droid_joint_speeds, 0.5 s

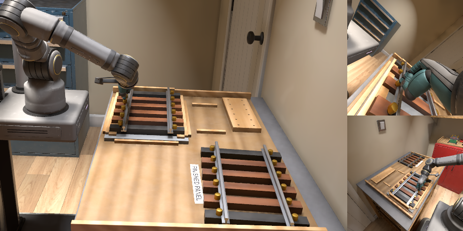R joints 102 43 80 120 8 70 -105, 329 -40 75, -5 28 -96, 11 95 28, 0, tips 18 37 67, 15 40 104, 5 37 63. Torso joints 464. Base. Camera 421 -1274 578, 5 91 -41, 100 -3 6

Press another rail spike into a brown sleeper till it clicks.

[-0.05, 0.04, -0.07, -0.02, -0.04, -0.02, -0.02, 1.00, 0.000, 0.000, 0.000, -0.002, 0.006, 0.002, 0.000, 0.000, 0.000, -0.001, 0.000, 0.000, 0.000]
